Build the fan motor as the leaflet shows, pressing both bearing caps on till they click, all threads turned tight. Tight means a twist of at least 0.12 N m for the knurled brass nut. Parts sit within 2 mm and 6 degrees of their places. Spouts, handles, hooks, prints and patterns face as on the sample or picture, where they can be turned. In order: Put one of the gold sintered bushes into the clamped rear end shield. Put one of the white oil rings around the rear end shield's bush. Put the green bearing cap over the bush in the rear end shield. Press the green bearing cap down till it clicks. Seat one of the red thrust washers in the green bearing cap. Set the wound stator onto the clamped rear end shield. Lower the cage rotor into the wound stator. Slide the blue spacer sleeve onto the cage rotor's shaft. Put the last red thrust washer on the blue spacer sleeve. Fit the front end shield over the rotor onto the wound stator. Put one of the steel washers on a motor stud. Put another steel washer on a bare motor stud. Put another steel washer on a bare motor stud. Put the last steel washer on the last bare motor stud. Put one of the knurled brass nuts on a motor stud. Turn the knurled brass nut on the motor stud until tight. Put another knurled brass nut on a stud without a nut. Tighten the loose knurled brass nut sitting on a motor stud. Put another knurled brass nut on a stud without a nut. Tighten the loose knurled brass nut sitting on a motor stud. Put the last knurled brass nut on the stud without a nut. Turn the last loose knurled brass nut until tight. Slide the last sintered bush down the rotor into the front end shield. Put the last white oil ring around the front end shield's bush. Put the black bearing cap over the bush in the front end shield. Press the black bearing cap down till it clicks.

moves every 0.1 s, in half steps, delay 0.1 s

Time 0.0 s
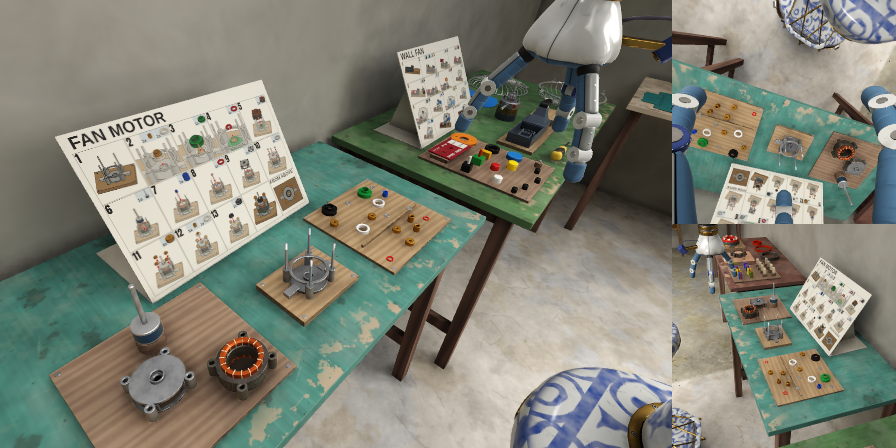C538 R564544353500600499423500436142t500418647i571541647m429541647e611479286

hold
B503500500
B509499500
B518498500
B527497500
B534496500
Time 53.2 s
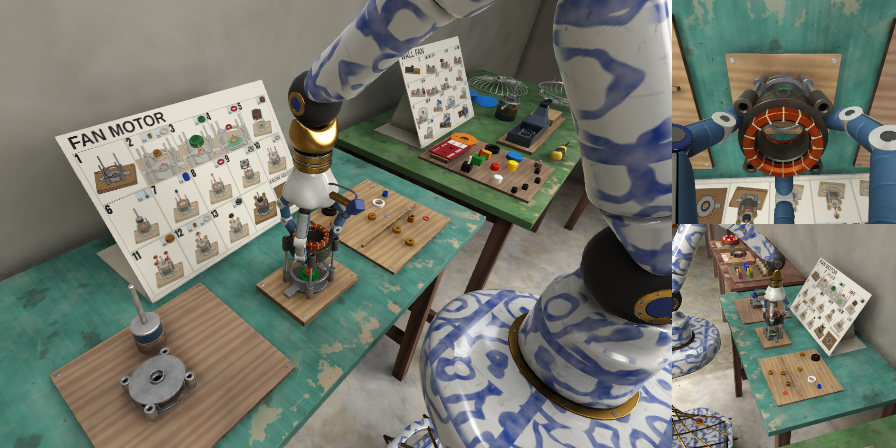C538 R497608372500600499406500465069t500454646i538523646m468519641e545492332

hold
hold
R500518500
R500540500
R502544501
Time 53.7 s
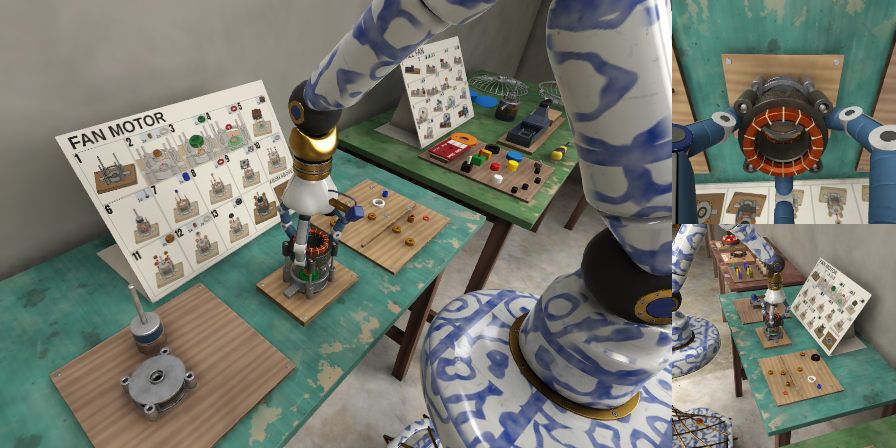C538 R497614372500600499406499465069t500454646i538523646m468519641e542495333

R502534501i467481488m528482485
R500524500
R500516500
hold
hold
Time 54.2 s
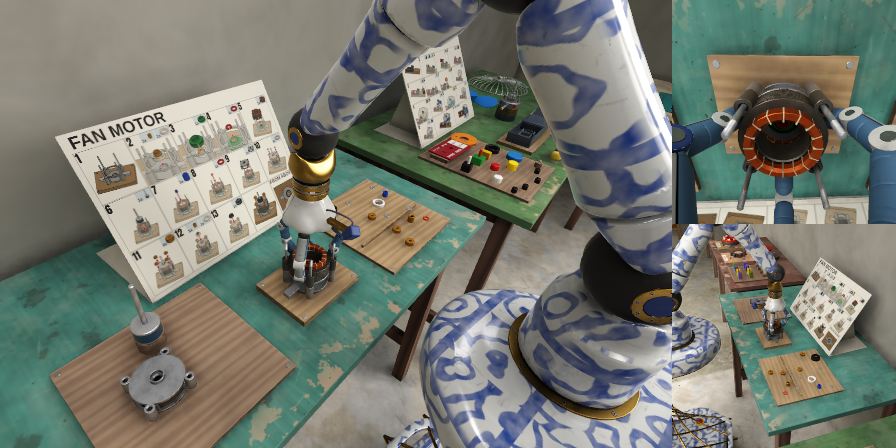C538 R497620372500600499406499465069t500454646i538523646m468519641e539497335

hold
R500496500
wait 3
R500500500t500516497i480487495m518488492
Rt500503500i496498500m504498500
Rt500499500i500501500m500500501
Rt500499500i501501500m499501502
Rt500499500i501501500m499501503
Rt500498500i501501500m498501504
Rt500494500i506503500m491505504
Rt500496500
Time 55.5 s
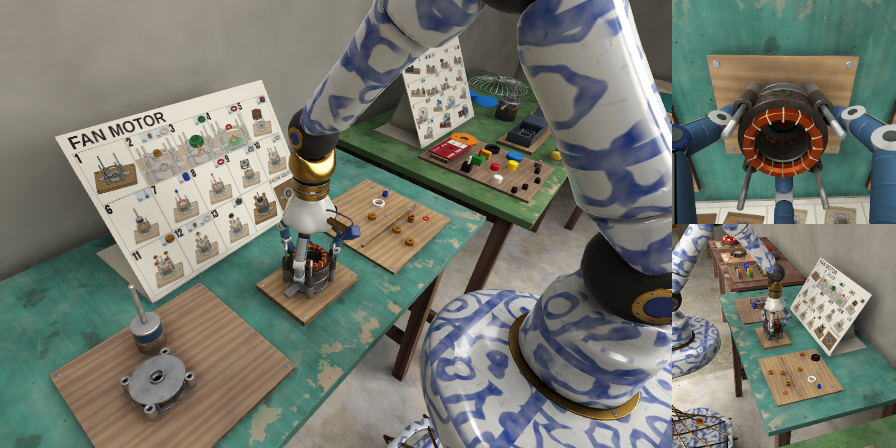C538 R497620372500600499406499465077t500450647i541525647m464521645e539497335

Rt500499500i503501500m493504501
hold
Ri499499500
R502502501t500501500
hold
R500502500
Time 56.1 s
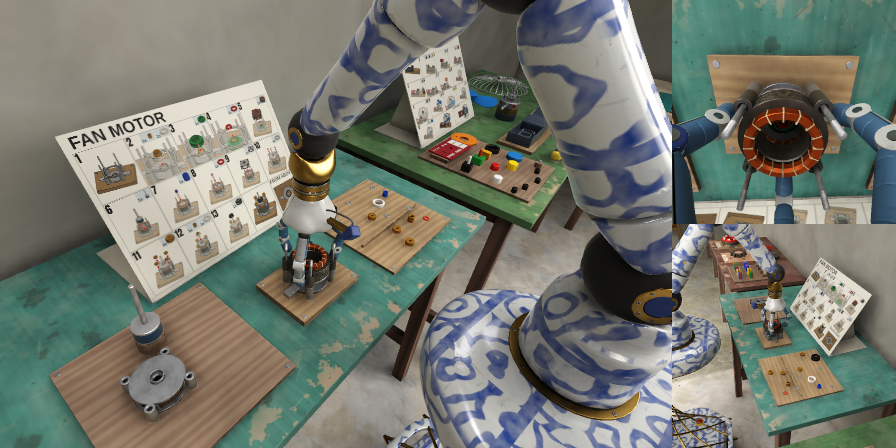C538 R497621372500600499406500465087t500448647i545526647m456526647e539498335

hold
hold
R500482500t500502500i499499500m501499500
R501464498t500507500i494496500m506496500
R498448496t500512495i490494495m510494494
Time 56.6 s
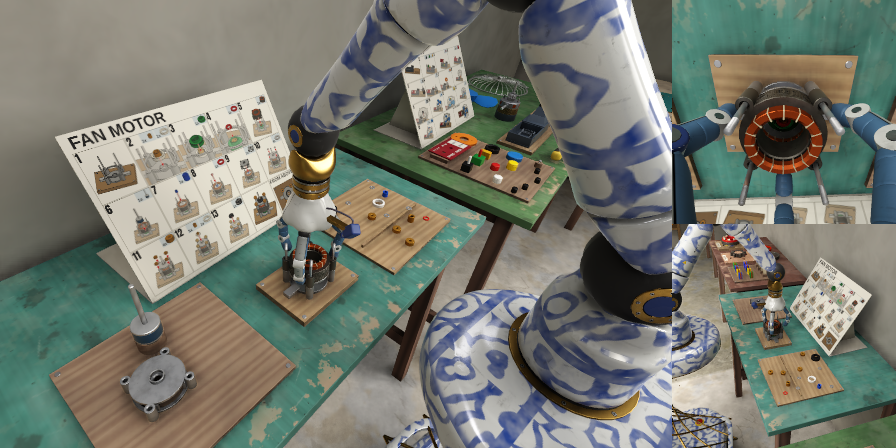C538 R497617372500600499406499465083t500451647i543525647m457525647e541496334

R489438492t500512493i490494493m510494492
R468432480t500511489i490494488m510494487
R446436465t500512490i490494490m510494490
R432446455i490494493m510495494
R421454449i491495497m509495498
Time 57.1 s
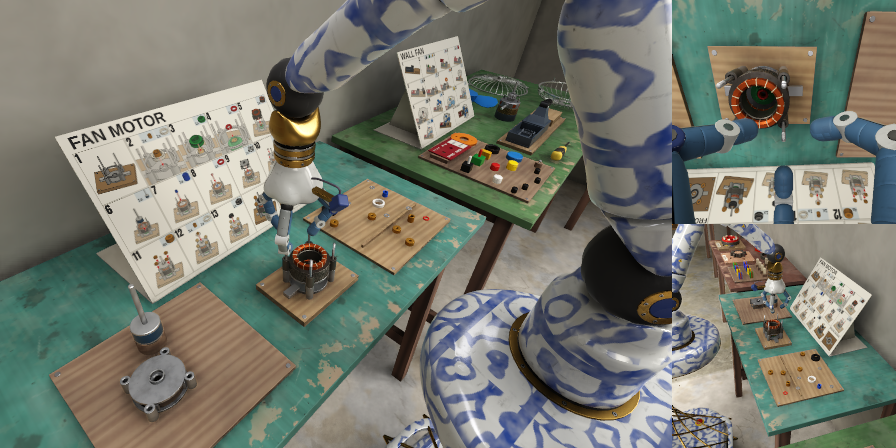C538 R487600365500600499406500465043t500470633i526515634m474515633e544492328

R416464446t500502499m505497499
R414474445500500500500t500503500i495497500m505497500e460524474
R414480445t500506500i497498500
R413484444500500500500t500504500i499500500m501500500
R413488444t500505498i495497497m505497497
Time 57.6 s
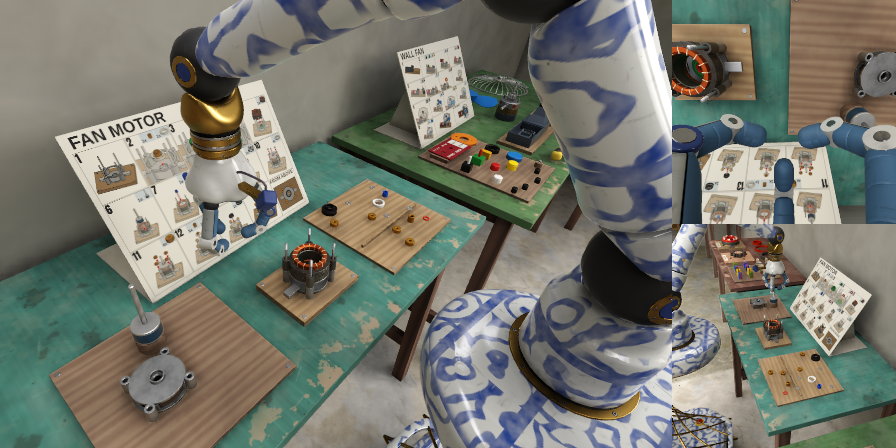C538 R466593351501600499406501465029t500476633i519511633m481511633e536497323

R413494444t500501500i499500500m501500500
R417502447t500501499i497498498m503498498
R424510452502502501500t500505498i493496496m507496496
R438520459t500501501i501501501m499501501
R453524469
